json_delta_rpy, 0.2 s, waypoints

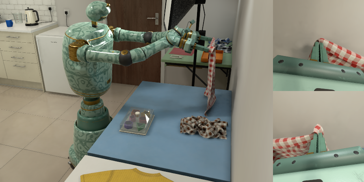R 814 -89 1202, 98 0 -22, 0 -100 -1, 2. L 817 136 1205, 96 18 -20, 18 -98 0, 2. Base. Camera 888 -1595 1638, -28 86 -43, 95 30 -2

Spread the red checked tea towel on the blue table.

{"right": {"position": {"x": -32.4, "y": -0.3, "z": -12.1}, "rotation": {"roll": 0.0, "pitch": 3.6, "yaw": 0.0}}, "left": {"position": {"x": -32.1, "y": 1.8, "z": -12.0}, "rotation": {"roll": -1.0, "pitch": 3.7, "yaw": -0.5}, "grip": 0.00}}
